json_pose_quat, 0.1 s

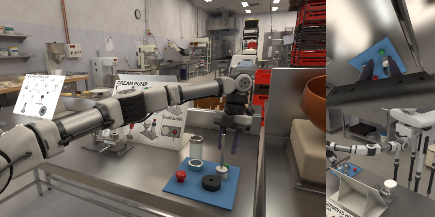R 843 -221 82, -22 3 -97, -10 -99 0, 38. Camera 219 -473 405, 73 63 -27, 65 -76 -3
{"arm": {"position": [0.843, -0.221, 0.082], "rotation": [0.008, -0.992, 0.050, 0.112], "gripper": 0.038}}

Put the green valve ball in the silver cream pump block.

{"arm": {"position": [0.839, -0.223, 0.076], "rotation": [0.008, -0.993, 0.050, 0.111]}}
